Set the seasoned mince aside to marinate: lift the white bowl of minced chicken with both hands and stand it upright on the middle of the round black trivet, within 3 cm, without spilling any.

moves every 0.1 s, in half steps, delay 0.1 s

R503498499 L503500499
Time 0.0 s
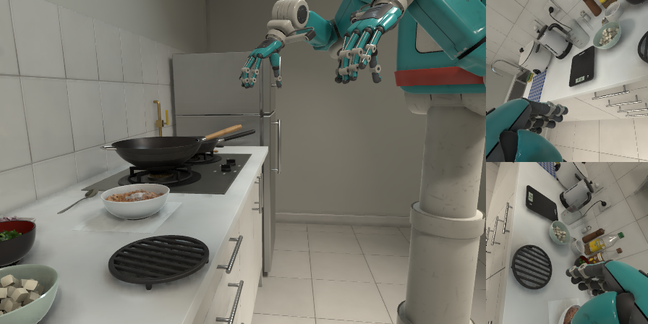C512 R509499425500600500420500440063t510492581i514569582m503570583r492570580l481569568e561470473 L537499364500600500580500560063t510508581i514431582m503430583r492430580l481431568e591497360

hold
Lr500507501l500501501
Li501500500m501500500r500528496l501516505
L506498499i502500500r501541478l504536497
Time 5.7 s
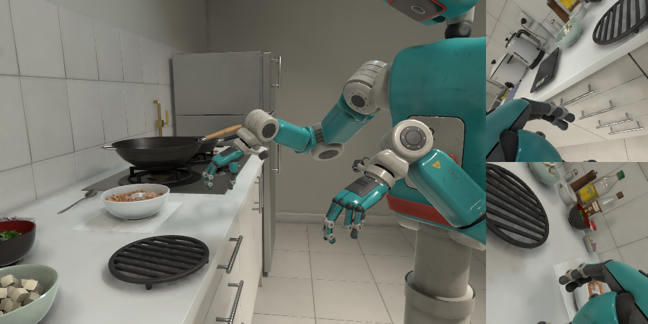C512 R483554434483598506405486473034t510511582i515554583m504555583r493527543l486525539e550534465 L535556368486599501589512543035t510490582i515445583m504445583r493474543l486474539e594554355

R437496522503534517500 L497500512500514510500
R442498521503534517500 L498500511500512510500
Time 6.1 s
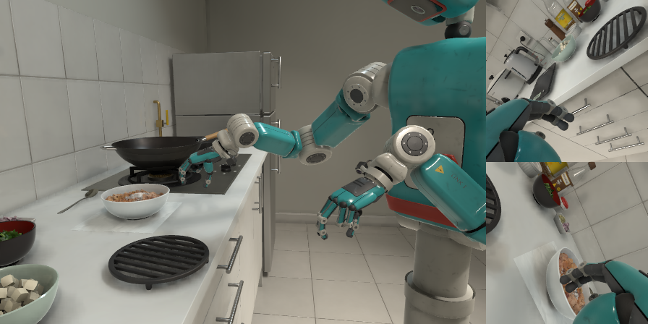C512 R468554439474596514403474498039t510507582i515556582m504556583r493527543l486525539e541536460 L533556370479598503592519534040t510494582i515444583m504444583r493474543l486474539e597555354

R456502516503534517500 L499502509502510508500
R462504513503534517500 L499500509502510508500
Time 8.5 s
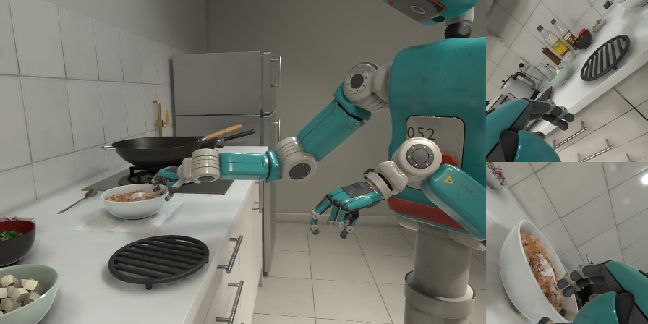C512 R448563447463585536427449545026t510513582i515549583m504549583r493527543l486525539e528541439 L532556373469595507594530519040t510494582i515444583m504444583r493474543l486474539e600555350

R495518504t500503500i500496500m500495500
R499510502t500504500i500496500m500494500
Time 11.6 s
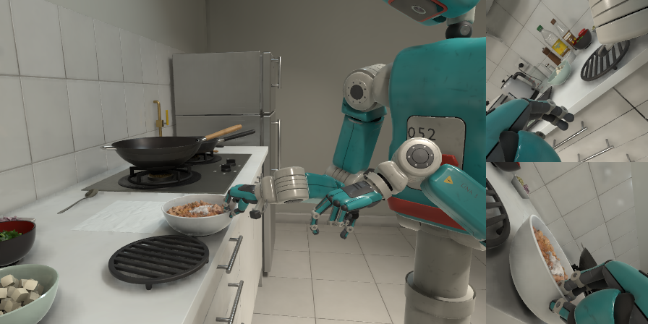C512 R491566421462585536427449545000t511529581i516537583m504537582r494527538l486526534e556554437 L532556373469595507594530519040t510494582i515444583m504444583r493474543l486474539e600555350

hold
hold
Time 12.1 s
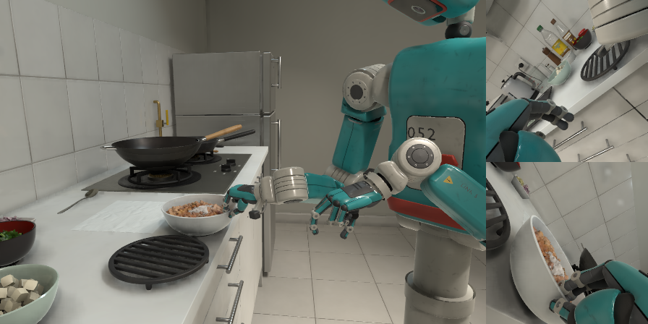C512 R490566420462585536427449545000t510529581i515537583m504537583r494527538l486526534e556554436 L532556373469595507594530519045t510496582i515441583m504441583r493474543l486474539e600555350

Rt501496500i502503500m501503500 Li500496499
Rt500490500i500508499m500508499r500500501l500500501
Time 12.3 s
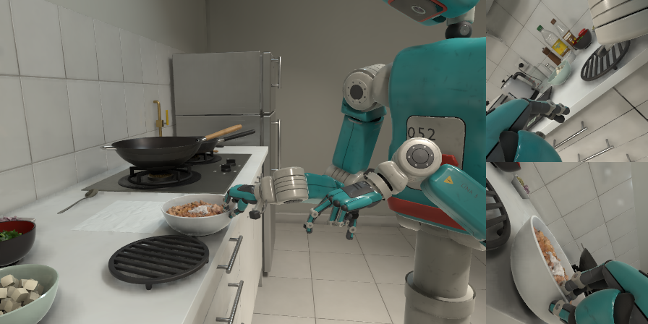C512 R491566420462585536427449545001t510528581i516539584m504539583r494527538l486526534e556554436 L532556373469595507594530519063t510506582i515431582m504431583r493474543l486474539e600555350

Rt500481501i500516498m500517499r500499503l500500502
Rm500513500
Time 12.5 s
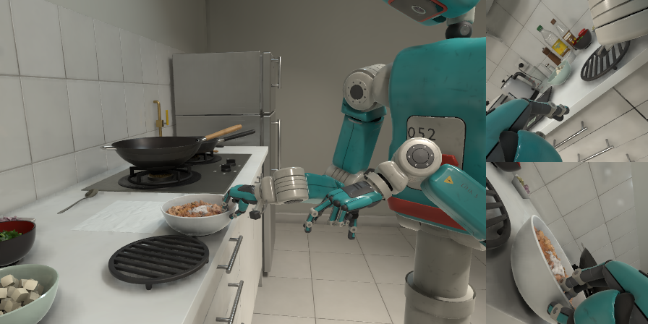C512 R491566420462585536427449545007t510525581i516542584m504542583r494527538l486526534e556554436 L532556373469595507594530519063t510508581i515432583m504430583r493474543l486474539e600555350

Ri500507499m500506500r500500501l500499503
Ri500501500r500500503l500500503
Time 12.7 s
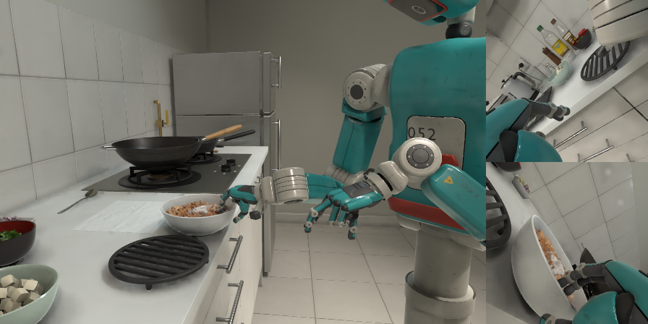C512 R491566420462585536426449545031t510512582i516553582m504554583r494526540l486526536e556554436 L532556373469595507594530519063t510508581i515433583m504430583r493474543l486474539e600555350

hold
R504492501497502501500 L502498501501502503500
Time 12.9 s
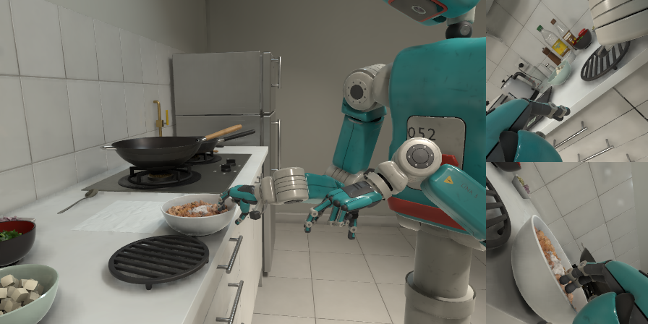C512 R491566420462585536427449545035t510509582i516555582m504554583r494526541l486526538e556554436 L532556373469595507594530519063t510508581i515433583m504430583r493474543l486474539e600555350

R506482502494502498500 L499498504501506506500
R505470503488504497500 L496500507500510507500
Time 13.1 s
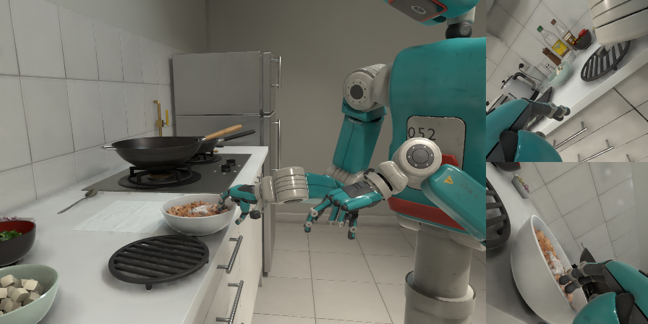C512 R491566420463586536427449545036t510509582i516554582m504554583r494526543l486526539e556554436 L531556373468594507594530518063t510508581i515433583m504430583r493474543l486474539e600555350

R500458507482504495500 L489498512499516512500
R492454516478506493500 L481496521500520517500
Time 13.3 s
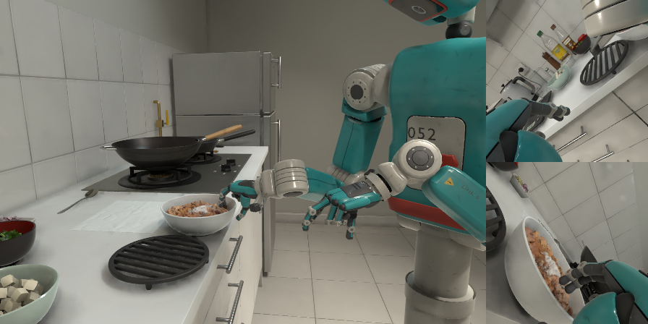C512 R491563421464588532427452548036t510508582i516554582m504554583r494526543l486526539e555554436 L531556374466594509593533515063t510508581i515433583m504430583r493474543l486474539e600555349

R478456529472508491500 L472496531501526520500
R466460540470510492500 L460496541502530523500
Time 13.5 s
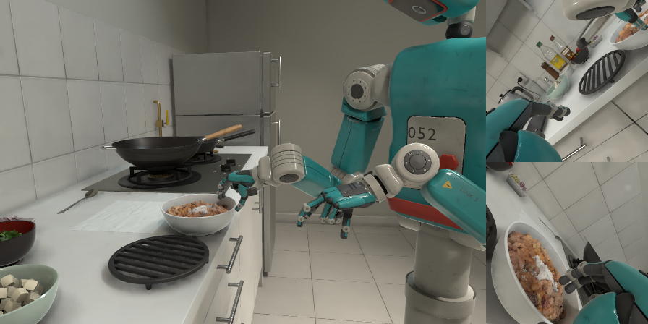C512 R490558422467591526426458553036t510508582i516554582m504554583r494526543l486526539e553554435 L528556376461591511592538508063t510508581i515433583m504430583r493474543l486474539e600554348

R457468546468510490500e448484501 L453494548500530524500
R451476551469510489500 L450494553500530524500
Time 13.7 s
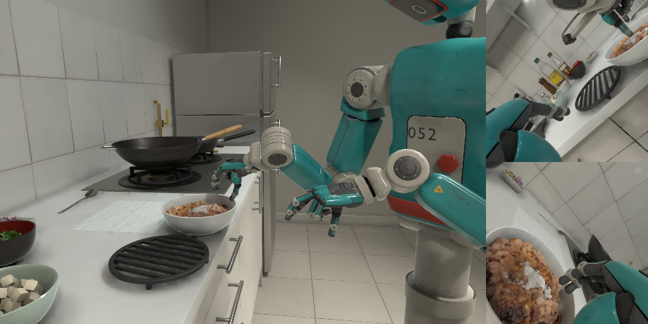C512 R486554426471594516427468561036t510508582i516554582m504554583r494526543l486526539e549553434 L524556380455588516589546498063t510508581i515433583m504430583r493474543l486474539e597554348

R447482553469510489500 L446494555500530524500
R447488553468510490500 L446494555502532523500
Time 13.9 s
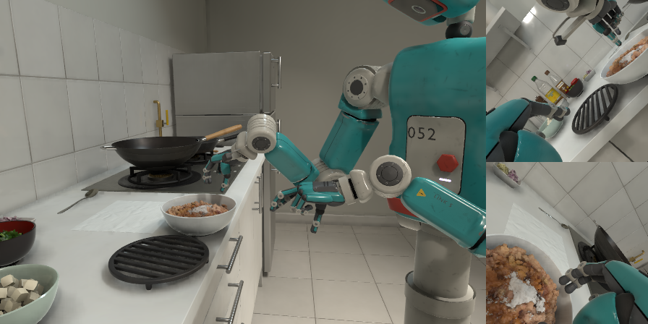C512 R481552431476597506428478566036t510508582i516554582m504554583r494526543l486526539e543551435 L518555386450584521584553489063t510508581i515433583m504430583r493474543l486474539e593553348

R448492552468510490500 L446494555502532523500
R450494549466512489500 L447494553500530524500e433464503
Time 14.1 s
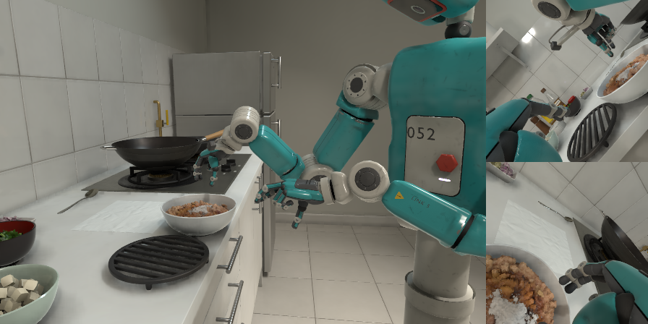C512 R475551437480598495430490571036t510508582i516554582m504554583r494526543l486526539e538549435 L511554393446579528577560479063t510508581i515433583m504430583r493474543l486474539e587551349

R454496546466512489500 L449492550500530524500e428456502
R459496542466510489500 L455494545502530523500
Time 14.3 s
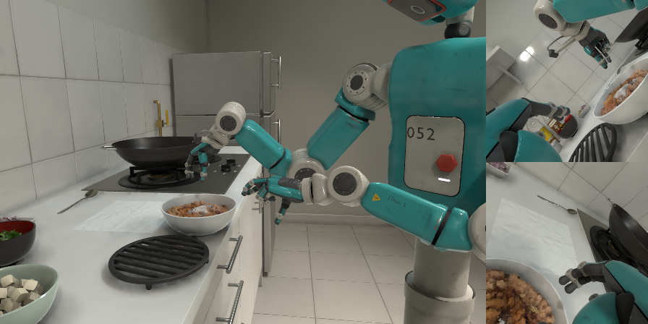C512 R469550442484597483433502575036t510508582i516554582m504554583r494526543l486526539e532545435 L505554399442574534569567471063t510508581i515433583m504430583r493474543l486474539e580547350

R465496537466510489500 L461496539502530523500
R474496528468510490500 L472496531500528522500
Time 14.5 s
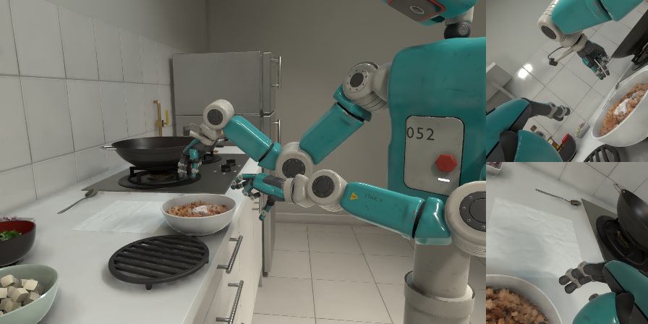C512 R464550446487595471437515576036t510508582i516554582m504554583r494526543l486526539e527541436 L499553404441569541559572464063t510508581i515433583m504430583r493474543l486474539e573543350

R485496519474508492500 L481496521500522517500
R495496511482506495500 L491496510501516513500
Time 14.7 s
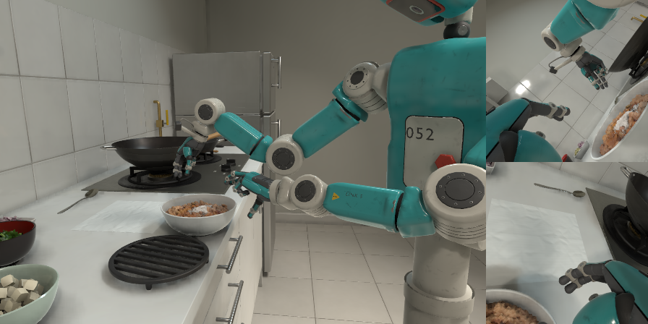C512 R460550449490591460440527576036t510508582i516554582m504554583r494526543l486526539e523536437 L496553408440564547549576458063t510508581i515433583m504430583r493474543l486474539e568538352

hold
hold
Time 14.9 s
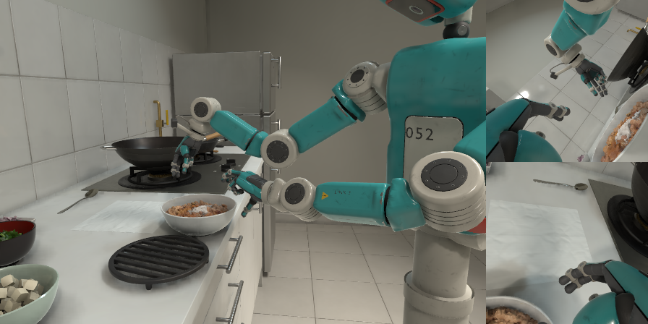C512 R459550450491588453443534575036t510508582i516554582m504554583r494526543l486526539e521533438 L494553409440561551542579456063t510508581i515433583m504430583r493474543l486474539e565535354

R504498498500500500500
hold
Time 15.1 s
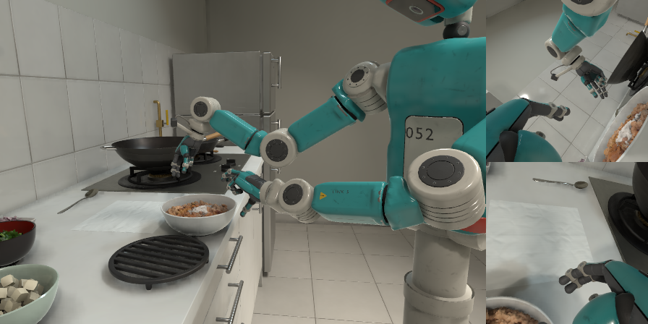C512 R459549450491588453443534575036t510508582i516554582m504554583r494526543l486526539e521533438 L494553409440561552541579455063t510508581i515433583m504430583r493474543l486474539e565535354

hold
hold
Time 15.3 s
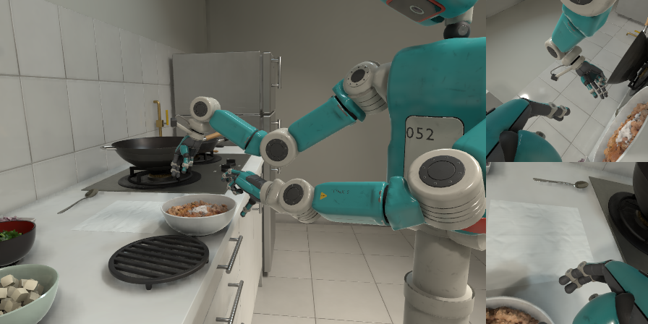C512 R459549450491588453443535575036t510508582i516554582m504554583r494526543l486526539e520533438 L494553409440561552542579455063t510508581i515433583m504430583r493474543l486474539e565535354

hold
R506496499 L507496500
hold
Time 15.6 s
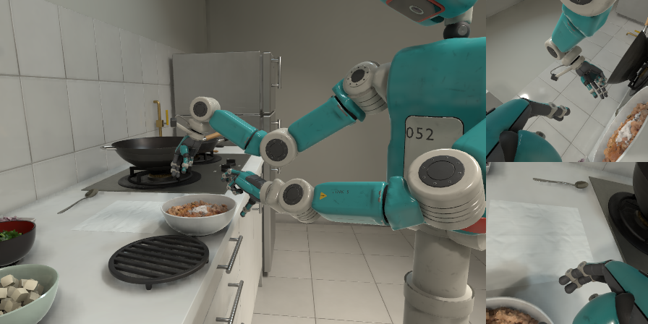C512 R459549450491588453443535575036t510508582i516554582m504554583r494526543l486526539e520533438 L494553409440561552542579455063t510508581i515433583m504430583r493474543l486474539e565535354

R506498499
hold
hold
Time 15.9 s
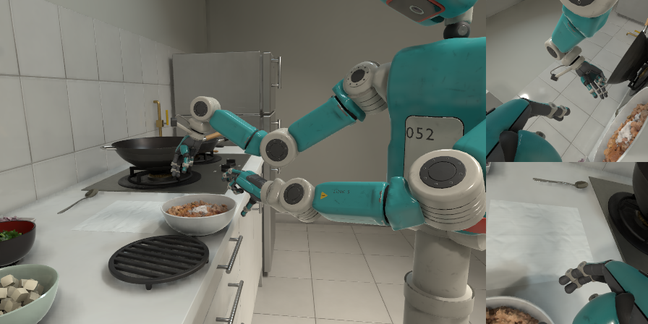C512 R459549450491588453443535575036t510508582i516554582m504554583r494526543l486526539e521533438 L494553409440561552542579455063t510508581i515433583m504430583r493474543l486474539e565535354

hold
Rt500498500i500501501r500500501
Rt500494501i499506502m499504501r500499508l501498503
Rt500488500i499511500m499510500r499505524l501499516
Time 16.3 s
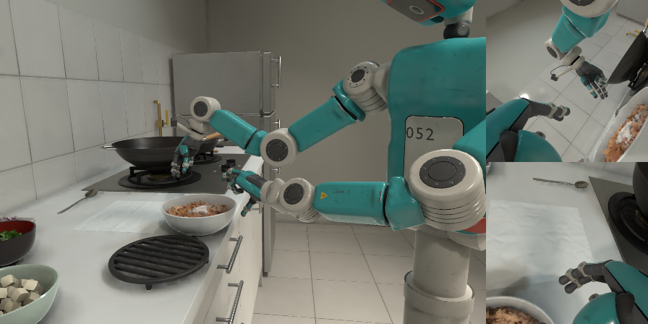C512 R459549450491588453443535575037t510507582i516556583m504554583r494526544l486526539e521533438 L494553409440561552542579455063t510508581i515433583m504430583r493474543l486474539e565535354

Rt500487499i498512498m499513500r497528535l498514530
Rt500490498m499511499r498539527l495537526
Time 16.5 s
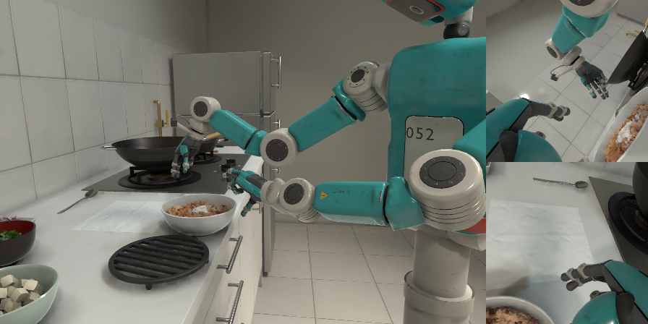C512 R459549450491588453443535575052t510500583i515563584m504561583r493527561l487524550e521533438 L494553409440561552542579455063t510508581i515433583m504430583r493474543l486474539e565535354

Rr499536511l494540512
Ri500502500r500518500l498526500
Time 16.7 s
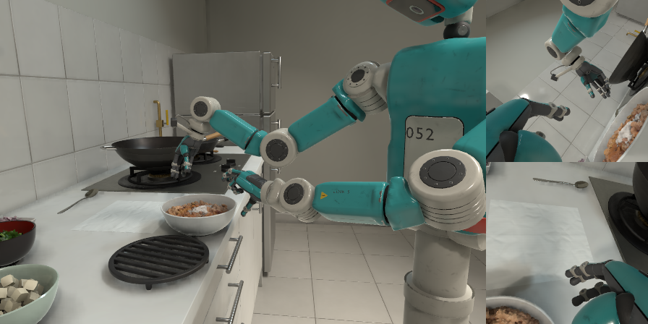C512 R459549450491588453443535575063t510494581i514568582m503568583r491556581l483549572e521533438 L494553409440561552542579455063t510508581i515433583m504430583r493474543l486474539e565535354

Rt500499500r500509499l500511496
Rl500505497
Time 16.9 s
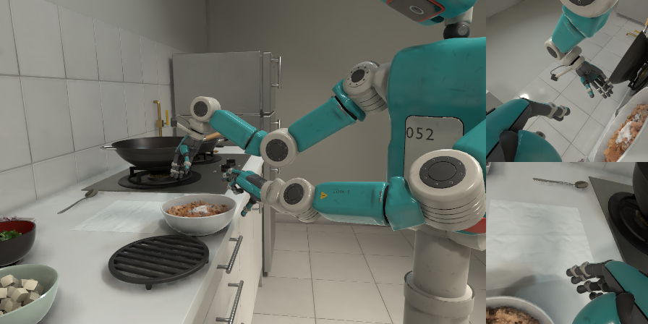C512 R459549450491588453443535575063t510492581i514570582m503569582r491567581l481565570e521533438 L494553409440561552542579455063t510508581i515433583m504430583r493474543l486474539e565535354

hold
Rl500501500
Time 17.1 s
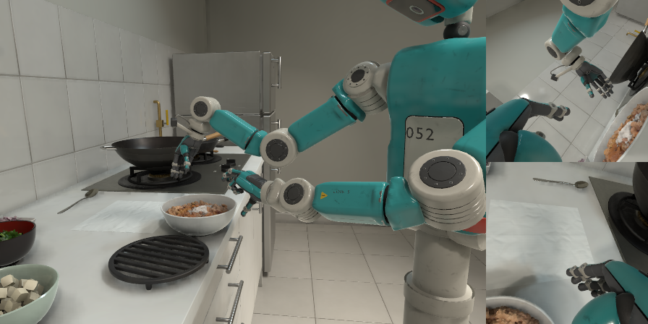C512 R459549450491588453443535575063t510492581i514570582m503569582r491570581l481568568e521533438 L494553409440561552542579455063t510508581i515433583m504430583r493474543l486474539e565535354

R504496501
hold
Rl500501500e493504503 Le495504497
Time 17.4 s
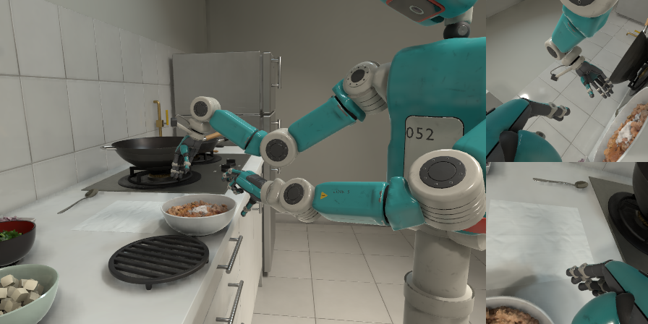C512 R459549450491588453443535575063t510492581i514570582m503569582r491570581l481568568e521533438 L494553409440561552542579455063t510508581i515433583m504430583r493474543l486474539e565535354

Re493510503 L504496501e493510493
Re492512502 Le492514490
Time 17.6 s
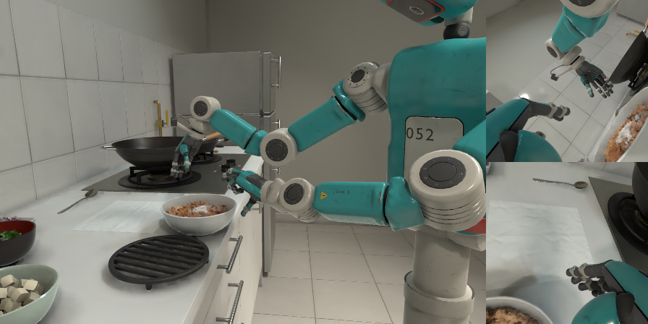C512 R459549451491588453443534575063t510492581i514570582m503569582r491570581l481568568e520534438 L494553409440561552542579455063t510508581i515433583m504430583r493474543l486474539e565535353

Re490510500 Le492514490
R506496499e489512502 L506496499e492516490
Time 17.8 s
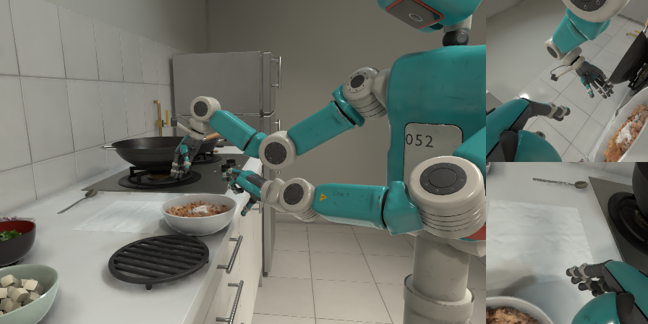C512 R459549450491588453443534575063t510492581i514570582m503569582r491570581l481568568e520535439 L494552409440561552542579455063t510508581i515433583m504430583r493474543l486474539e564537352

Re488514504 Le491518489
Re486516503 Le489520488
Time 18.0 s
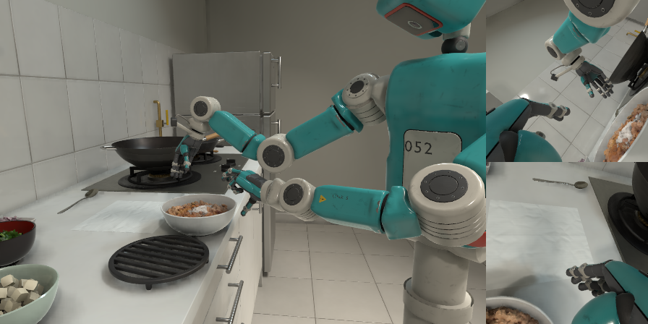C512 R459549450491588453443534575063t510492581i514570582m503569582r491570581l481568568e519537439 L494552409440561552542579455063t510508581i515433583m504430583r493474543l486474539e564539350

Re484516502 Le488520489
Re484514502 Le486518488
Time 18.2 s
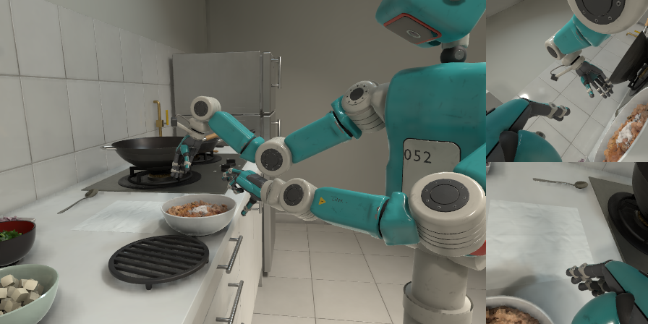C512 R459549450491588453443535575063t510492581i514570582m503569582r491570581l481568568e518539439 L494552409440561552542579455063t510508581i515433583m504430583r493474543l486474539e563542349

Re486514503 Le485518490
Re486514503 Le487520491
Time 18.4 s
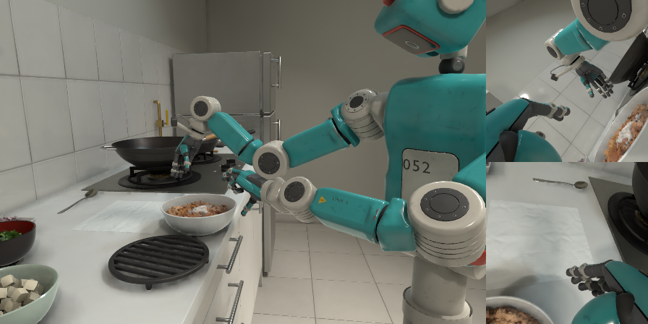C512 R459549450491588453443534575063t510492581i514570582m503569582r491570581l481568568e516541439 L494552409440561552542579455063t510508581i515433583m504430583r493474543l486474539e562544347

Re486512503 Le487520491
Re486512503 Le486518493
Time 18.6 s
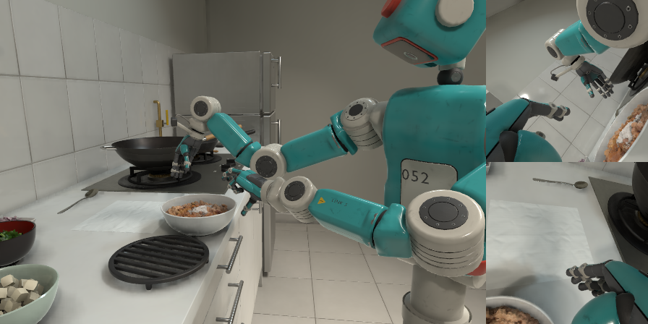C512 R459549450491588453443534575063t510492581i514570582m503569582r491570581l481568568e515543440 L494552409440561552542579455063t510508581i515433583m504430583r493474543l486474539e561547346

Re486510503 Le486516493
Re493510514 Le486514493
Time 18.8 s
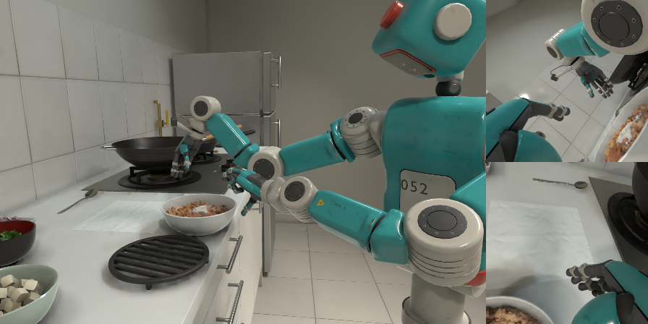C512 R459549450491588453443534575063t510492581i514570582m503569582r491570581l481568568e513544440 L494552409440561552542579455063t510508581i515433583m504430583r493474543l486474539e560549345

Re500506532 Le486514493
Re504504534 Le486514495
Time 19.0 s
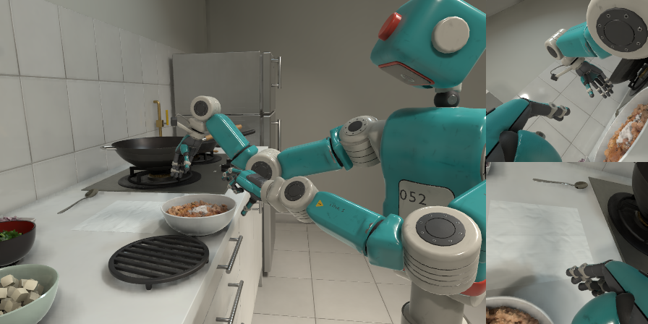C512 R459549450491588453443534575063t510492581i514570582m503569582r491570581l481568568e513546441 L494552409440561552542579455063t510508581i515433583m504430583r493474543l486474539e558551344

Re502502526 Le486512495
Re499502516 Le486512495
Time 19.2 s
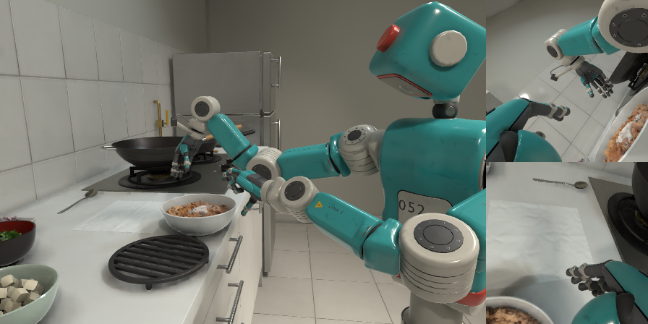C512 R459549450491588453443534575063t510492581i514570582m503570582r491570581l481568568e513546445 L494552409440561552542579455063t510508581i515433583m504430583r493474543l486474539e557553343

R504500498e496504509 Le486512495
Re497502505 L504500501e489510498
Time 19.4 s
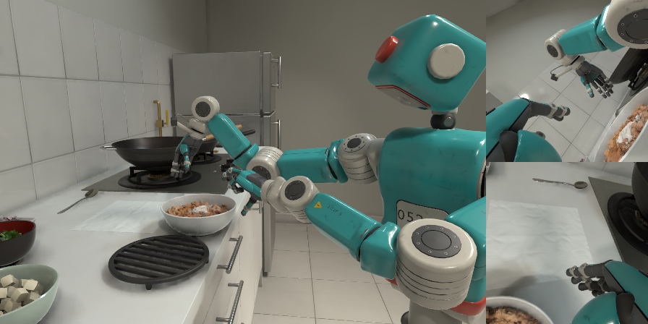C512 R459549450491588453443534575063t510492581i514570582m503570582r491570581l481568568e513547448 L494552409440561552542579455063t510508581i515433583m504430583r493474543l486474539e556555342

Re498500503 Le493506500
Re499500502 Le496504499
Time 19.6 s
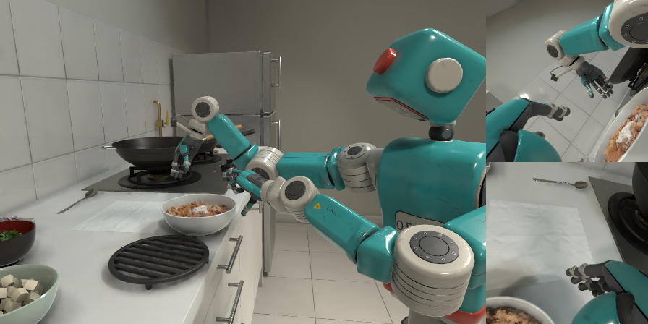C512 R459549450491588453443535575063t510492581i514570582m503570582r491570581l481568568e513547448 L494552409440561552542579455063t510508581i515433583m504430583r493474543l486474539e555556342

hold
R506502499e497502498 Le497500501
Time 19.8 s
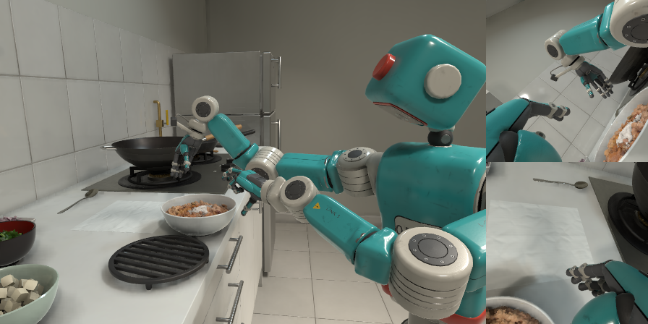C512 R459549450491588453443535575063t510492581i514570582m503570582r491570581l481568568e513547449 L494552409440561552542579455063t510508581i515433583m504430583r493474543l486474539e554557342

hold
hold
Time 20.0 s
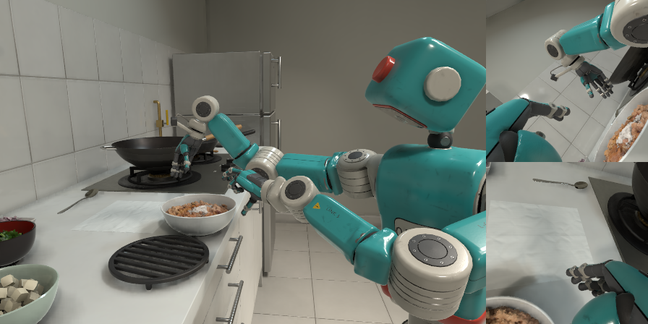C512 R459549450491588453443535575063t510492581i514570582m503570582r491570581l481568568e513547449 L494552409440561552542579455063t510508581i515433583m504430583r493474543l486474539e554557341

hold
hold
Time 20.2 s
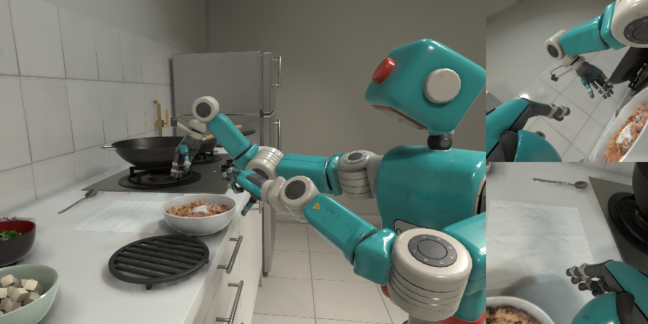C512 R459549450491588453443535575063t510492581i514570582m503570582r491570581l481568568e513547449 L494552409440561552542579455063t510508581i515433583m504430583r493474543l486474539e554557341

R504506498500498500500t500508501i500495501m500494500r500495500l500496502 L501506503t500492501i500502500m500505500
R503512495500496500500 L498512506501500498500i500502500
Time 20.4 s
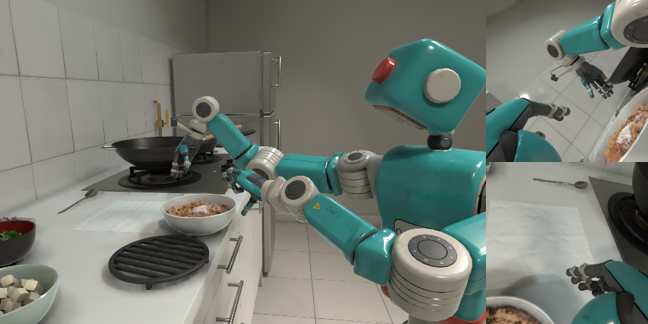C512 R459549450491588453443535575063t510492581i514569582m503569582r491570581l481568568e513547449 L494552409440561552542579455063t510508581i515433583m504430583r493474543l486474539e554557341

R502516494500494500500t500507500i500494500m500494500l500496502 L499516509t500493501m500504500
R500518493498492499500t500505500i500496500m500494500r500496500l500495502 L498516511501500498500t500495500i501498499m500505500e497502512
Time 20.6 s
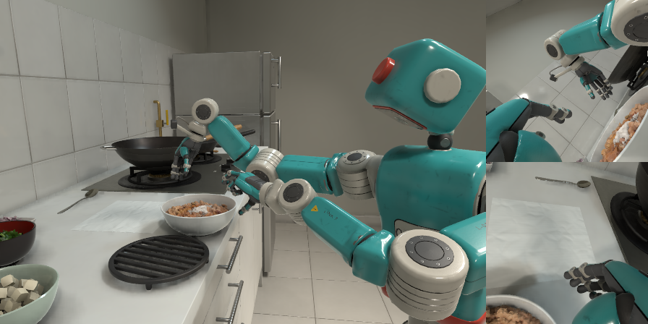C512 R459551450492588452442535574055t510499582i514565583m503564582r491566581l482563570e513548449 L493554410441561552542579456055t510501582i515437584m504434583r493474543l486474539e554558342

R500520493498492499500t500505500i500496500m500495500r500496500l500495502 L495518511t500496500e495500514
R502522494498492499500t500506500i500495500m500495500r500496500l500495501 L495518511501500498500t500496500i500496499m500505500e496502517
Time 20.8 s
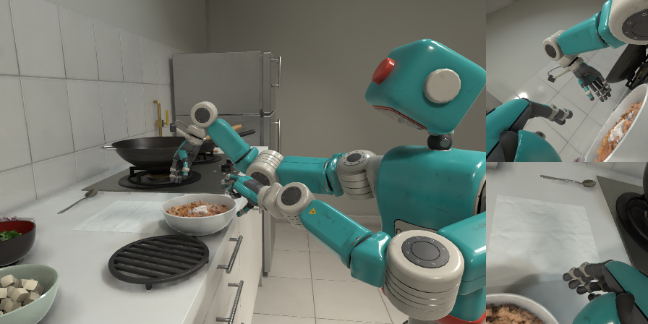C512 R459553449494587452440536572049t510502582i514562583m503561582r491564581l482561571e513549449 L493556412441561552543579456051t510498582i515438584m504437583r493474543l486474539e554558344

R502524494498494499500t500505500m500495500r500496500l500495500 L495520511502498497500t500496500i500493498m500505500e497506519
R503524495500494500500t500505500i500496500m500495500r500496500l500496500e507510507 L494520513t500496500m500505500e497504519
